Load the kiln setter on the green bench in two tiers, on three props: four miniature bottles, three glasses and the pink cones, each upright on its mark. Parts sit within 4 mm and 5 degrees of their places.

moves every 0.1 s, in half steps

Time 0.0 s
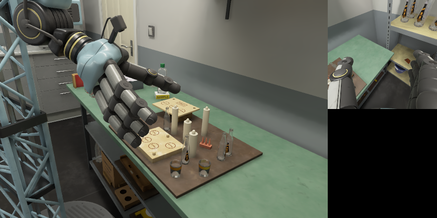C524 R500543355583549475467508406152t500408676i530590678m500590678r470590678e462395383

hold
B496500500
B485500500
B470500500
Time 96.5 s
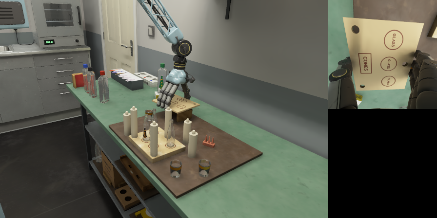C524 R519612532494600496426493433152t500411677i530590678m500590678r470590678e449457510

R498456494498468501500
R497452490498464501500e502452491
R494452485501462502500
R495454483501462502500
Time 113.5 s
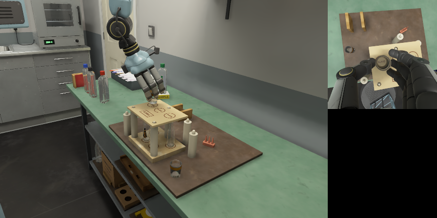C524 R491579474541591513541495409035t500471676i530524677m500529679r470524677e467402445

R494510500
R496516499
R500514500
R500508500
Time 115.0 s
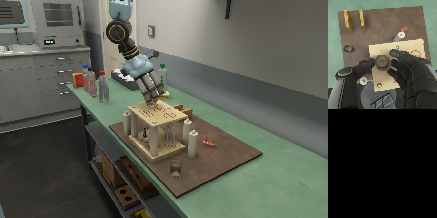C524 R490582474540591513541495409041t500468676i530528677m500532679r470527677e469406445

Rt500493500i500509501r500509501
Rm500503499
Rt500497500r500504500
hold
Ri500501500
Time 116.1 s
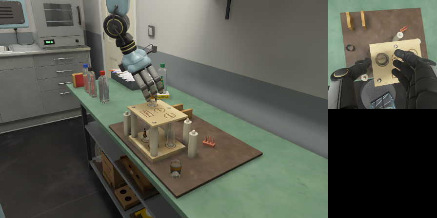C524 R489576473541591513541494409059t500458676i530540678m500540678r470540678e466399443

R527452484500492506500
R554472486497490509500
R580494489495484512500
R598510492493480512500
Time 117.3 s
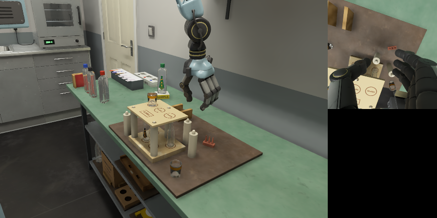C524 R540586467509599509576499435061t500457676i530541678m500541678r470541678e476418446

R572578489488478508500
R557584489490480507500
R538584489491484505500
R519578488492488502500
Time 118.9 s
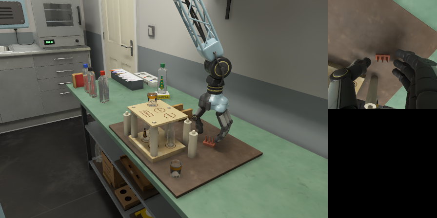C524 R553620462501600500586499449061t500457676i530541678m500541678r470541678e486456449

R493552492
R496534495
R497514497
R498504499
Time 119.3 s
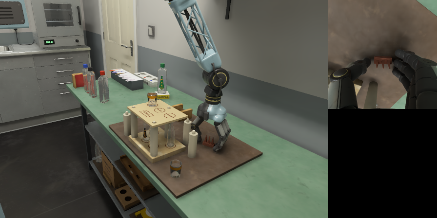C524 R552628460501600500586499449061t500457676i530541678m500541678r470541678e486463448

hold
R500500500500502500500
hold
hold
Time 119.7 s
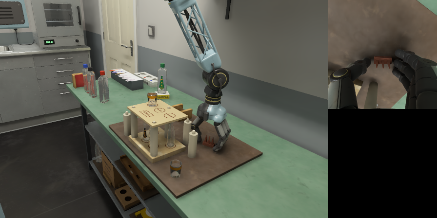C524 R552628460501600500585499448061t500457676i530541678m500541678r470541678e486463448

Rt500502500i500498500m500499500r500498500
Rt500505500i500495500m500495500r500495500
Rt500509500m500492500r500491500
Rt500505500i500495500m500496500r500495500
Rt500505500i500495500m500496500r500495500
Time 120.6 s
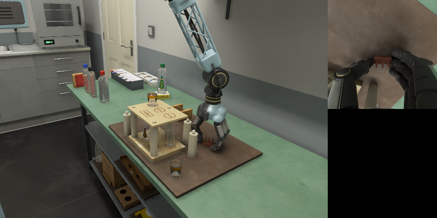C524 R552628460501600500585499448047t500464676i530533678m500535678r470532678e486463448

Rt500505499i500499500m500496500r500498500
Rt500504499
hold
Ri500498500m500495499
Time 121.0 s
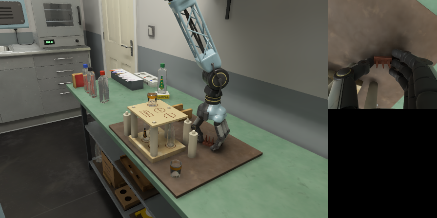C524 R552628460501600500585499448046t500466676i530533678m500535679r470531678e486463448

R500496500
R500480500
R498458501
R496426499
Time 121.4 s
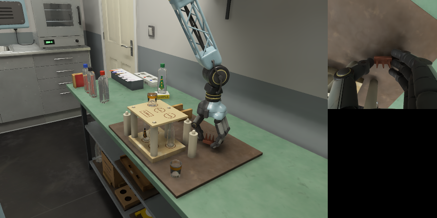C524 R552624460501600500585499448046t500466676i530531678m500535678r470530678e486459448

R491402498
R480390497500506500500
R463392496501512502500
R446400493501516502500
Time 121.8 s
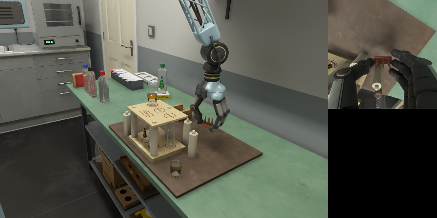C524 R547602460502600500583499445046t500466676i530531678m500535678r470530678e482437449

R433410491501518502500
R417422489499518502500
R407432488499518502500
R399446488501518502500
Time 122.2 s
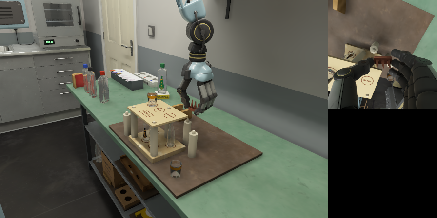C524 R531585458502600500575499434046t500466676i530531678m500535678r470530678e473415450

R394456486501520502500
R389466485499520502500
R390472487499518502500
R388482487499518502500
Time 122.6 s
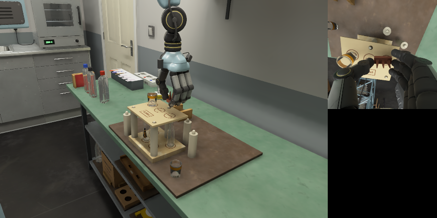C524 R508577455502600500566499424046t500466676i530531678m500535678r470530678e464400450

R391492484501516502500
R409514487501512502500
R433532491501510502500
R461542495499506502500
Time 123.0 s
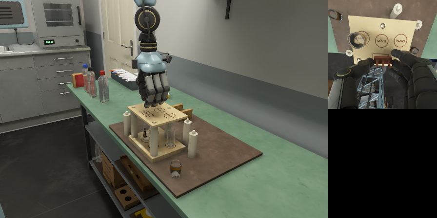C524 R488579453502600500558499418046t500466676i530531678m500535678r470530678e462397449

R483538499
R496522499
R498508499
hold
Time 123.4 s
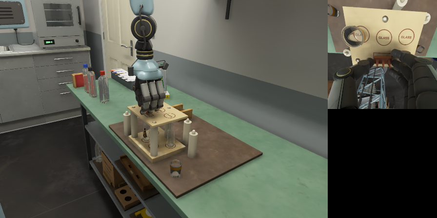C524 R486585452501600500557499418046t500466676i530531678m500535678r470530678e465401450

hold
R500506500500502500500
R498512501
R498514499500502500500
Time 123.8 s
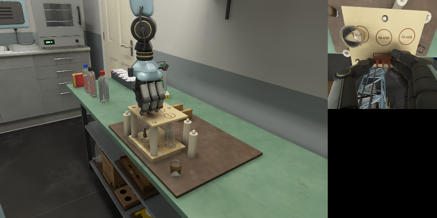C524 R486586452501600500556499417046t500466676i530531678m500535678r470530678e466403450

R499512498500502500500
R500508500
hold
hold
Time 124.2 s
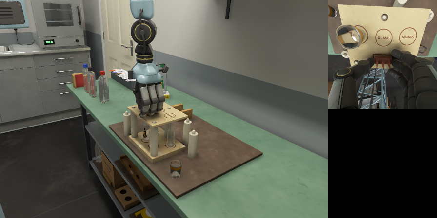C524 R486588452501600500555499417046t500466676i530531678m500535678r470530678e467404450

hold
Rt500502500m500497500
Rt500501500m500499500
Rt500499500i500501500m500501500r500501500
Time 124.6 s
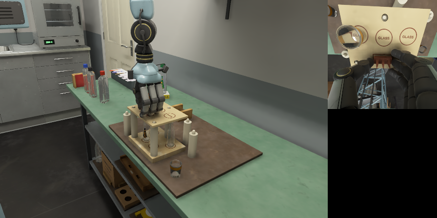C524 R486588452501600500555499417047t500465676i530531678m500536679r470530678e467404450

hold
Rt500498500i500502500m500501500r500502500
Ri500502500m500501500r500502500
Rt500495500i500506500m500505500r500506500
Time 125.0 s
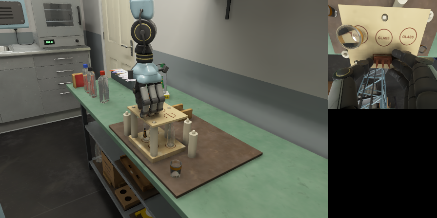C524 R486588452501600500555499417050t500463676i530533678m500537679r470532678e467404450

Rt500494500i500508500m500506500r500509500
Rm500504500r500507500
Rm500501500
Rt500498500
hold
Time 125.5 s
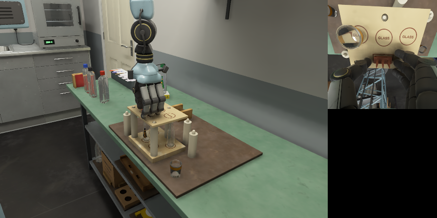C524 R486588452501600500555499417060t500458676i530540678m500541679r470540678e467404450

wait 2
R500482500t500503500i500497500m500496499r500497500
R498460501i500499500m500498500r500498500
R497436503t500501500i500499500
R497422509501500498500t500501500i500499500m500499500r500499500
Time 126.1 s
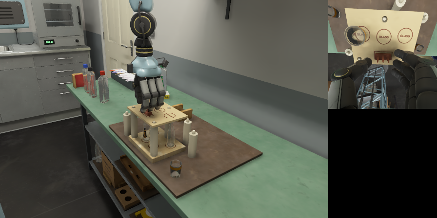C524 R486580453501600500555499417056t500460676i530539678m500539678r470538678e462397450

R493428525503498495500t500504500i500497500m500497500r500497500
R484446544504498493500t500501500i500499500m500499500r500499500
R477474569505496490500i500499500m500499500
R472496590508494485500
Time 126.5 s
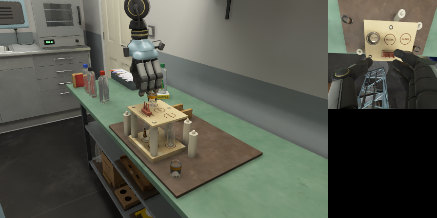C524 R483568462507600503557499418053t500461676i530538678m500538678r470537678e453387453

R468514597509494483500
R469524599511494482500
R468528597511494482500e507530544
R469530599511494482500
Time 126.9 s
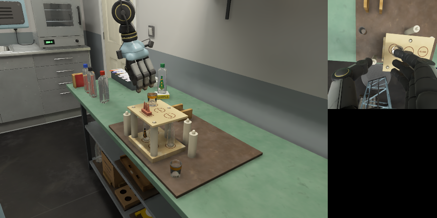C524 R477572482519598510560496420053t500461676i530538678m500538678r470537678e452390461

R471536598512494484500
R478544594512494484500
R490558584512492484500
R499572573512494484500
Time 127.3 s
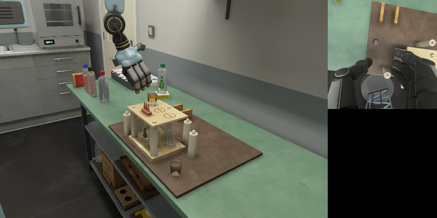C524 R473582503529594518564495423053t500461676i530538678m500538678r470537678e455402473

R513586557509496489500
R523592541505498494500
R529588529503498497500
R527578521
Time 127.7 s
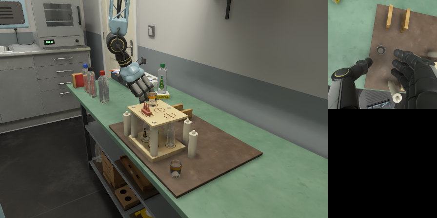C524 R477600513534591523565495424053t500461676i530538678m500538678r470537678e463422480

R521558515
R515540508
R507520504
hold
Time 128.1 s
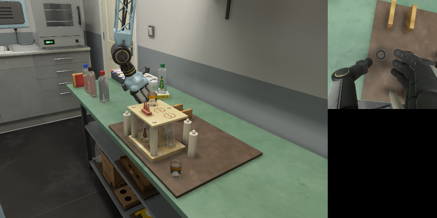C524 R480609515534591523565495424053t500461676i530538678m500538678r470537678e466432482

hold
hold
R504516507
R508532514
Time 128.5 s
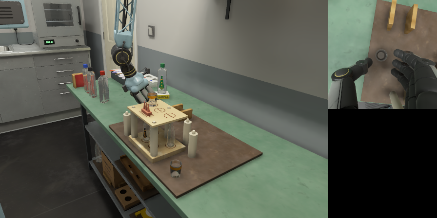C524 R481611516534591523565495424053t500461676i530538678m500538678r470537678e466433482

R513546517
R515550516
R514542513
R509528508
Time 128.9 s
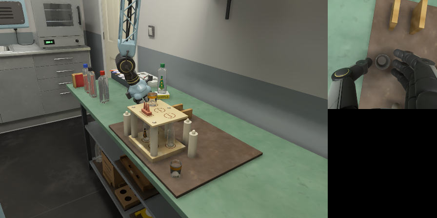C524 R484621519534591523565495424053t500461676i530538678m500538678r470537678e467443485

R505514503
hold
hold
hold
Rt500502500i500498500m500498500r500498500
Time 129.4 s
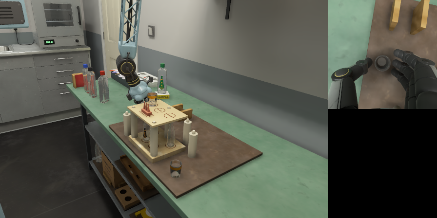C524 R484622519534591523565495424053t500461676i530537678m500538678r470537678e468445485

Rt500505500i500495500m500494500r500495500
Rt500508500i500491500m500491500r500491500
Rt500505500i500495500m500495500r500495500
Rt500505500i500495500m500494500r500495500
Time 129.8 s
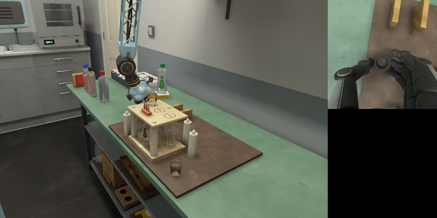C524 R484622519534591523565495424040t500467676i530530678m500530678r470530678e468445485

Rt500505500i500496500r500496500
Rt500502500i500498500m500498500r500498500
Rt500504499i500498499m500498499r500498499
Rt500505498i500498499m500497499r500498499
hold
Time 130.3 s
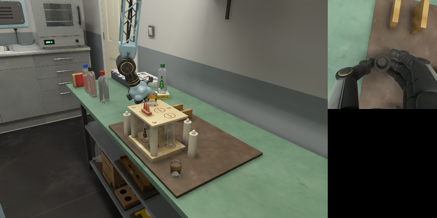C524 R484622519534591523565495424035t500470676i530527677m500529678r470526677e468445485

Rt500506499i500497500m500494499r500497500
Ri500498500r500498500
hold
R500496500t500505499i500499500m500493498r500499500
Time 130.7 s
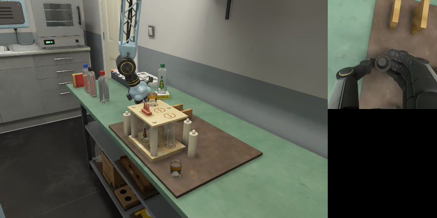C524 R484622519534591523565495424034t500471676i530524677m500529679r470524677e468445485

R500480500m500492498
R500458500i500499500r500499500
R499428498e477426500
R500404494e472406491
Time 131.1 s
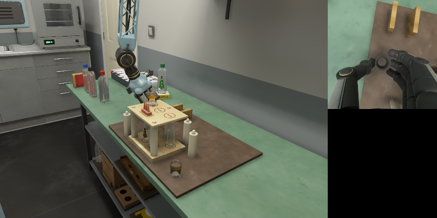C524 R484611519534591524565495424034t500471676i530524677m500529679r470523677e466436484

R504392484500494500500
R508392471500484500500
R512396455498478501500
R515402445498476501500
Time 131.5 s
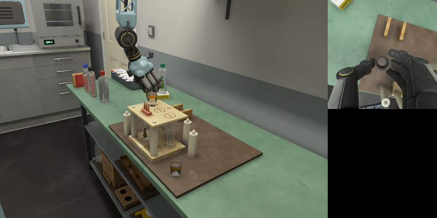C524 R486588512532591527573494432034t500471676i530523677m500529679r470523677e462414474

R518410434501476502500
R520418425501474502500
R522432420501474502500e504438386
R520442425500476500500e503452389
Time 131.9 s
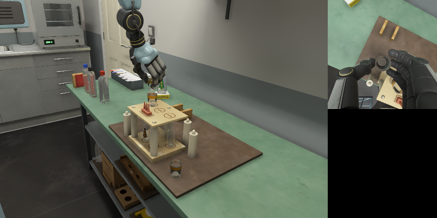C524 R489572497526591532585494447034t500471676i530523677m500529679r470523677e462398451

R518452426500478500500e502462387
R521456423501478502500e498466388
R522460420501480502500e496472388
R522472425500482500500e500484394
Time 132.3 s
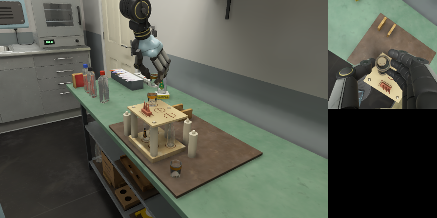C524 R493563481521591536592494460034t500471676i530523677m500529679r470523677e461390429

R518482432500484500500e503496397
R518490434501484502500e504504394
R518508434501484502500
R518530432501484502500
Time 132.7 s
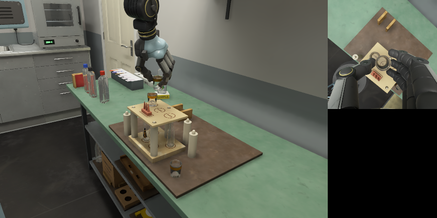C524 R497563467516591538596494471034t500471676i530523677m500529679r470523677e462391408

R514556448502484499500
R509572466502486499500
R502570485
R501550496
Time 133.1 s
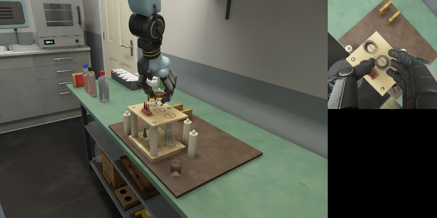C524 R499577460513591540598495479034t500471676i530523677m500529679r470523677e470404395

R500526500
hold
hold
hold
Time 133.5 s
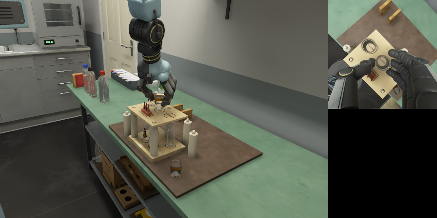C524 R499579460514591540598495479034t500471676i530523677m500529679r470523677e472407397

R500504500
R502510499
R502514499
R500512500
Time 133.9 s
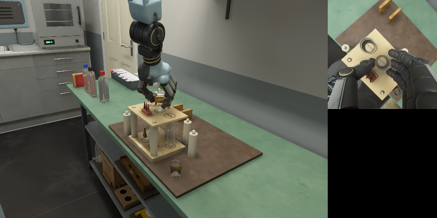C524 R499581460514591539598495479034t500471676i530523677m500529679r470523677e473408398

R498508501
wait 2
Rt500503499m500494499
Rt500501500m500498500
Rt500499500m500501500
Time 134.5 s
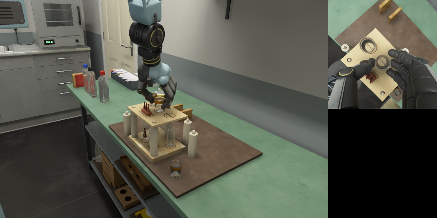C524 R499582460514591539598495479036t500471676i530523677m500530679r470523677e473409399

Ri500501500r500501500
Rt500499500i500502500m500501500r500502500
Rt500499500m500501500
R500500500t500497500i500504500m500503500r500504500
Rt500493500i500508501m500506500r500509501
Rt500493500i500510501r500510501
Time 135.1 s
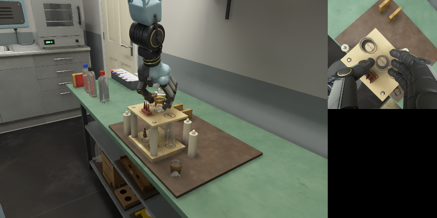C524 R499582460514591539598495479045t500466676i530530678m500534679r470530678e473409399

hold
Rm500501499r500504500
Rr500502500
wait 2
R498484492t500498500i500502500m500501500r500502500
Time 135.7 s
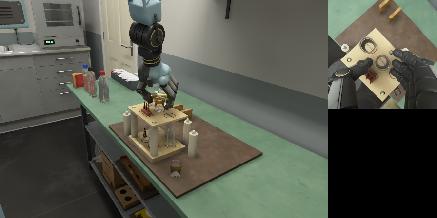C524 R499582460514591539598495479051t500462676i530535678m500536678r470536678e473409399

R496466487499504498500
R494450479499514498500t500499500
R493446477500524500500
R498456473501526502500
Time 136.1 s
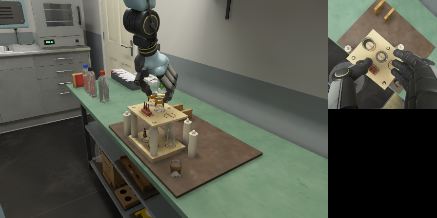C524 R498571456519591537594494467052t500461676i530537678m500537678r470537678e467400399

R503470468500522500500
R508488462500522500500
R509502460500524500500
R516516454500530500500
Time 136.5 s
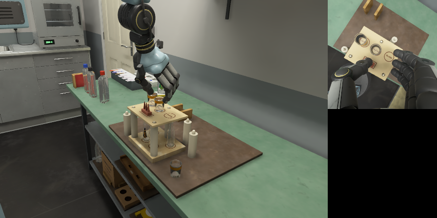C524 R499570447525591534587494451052t500461676i530537678m500537678r470537678e464395400

R519524451500534500500e512512528
R521530450500536500500
R519530453500536500500
R519530453498536501500
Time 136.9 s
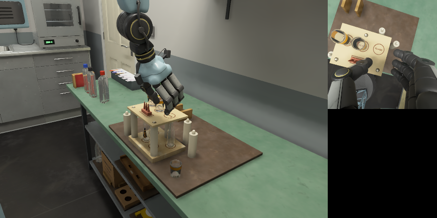C524 R504576437532591527571496430052t500461676i530537678m500537678r470537678e467398403

R519530453498536499500
R520530454499538498500
R519530453499538498500
R520530448498536501500
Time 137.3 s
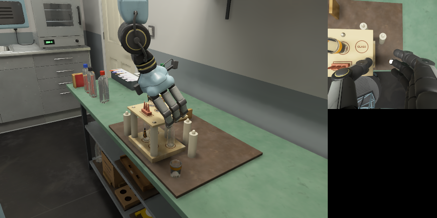C524 R508582426538591517550495413052t500461676i530537678m500537678r470537678e471404406

R521532450498536501500
R521534450500536500500
R519540453500536500500
R519548457498534499500
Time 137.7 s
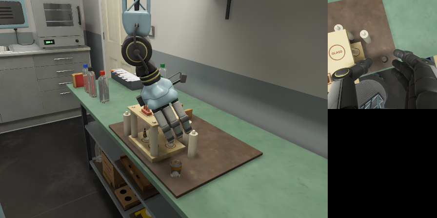C524 R513590415541591507525496403052t500461676i530537678m500537678r470537678e475411406

R514558469498530499500
R509568487500520500500
R502572493500510500500e530570518
R499560496e524560518
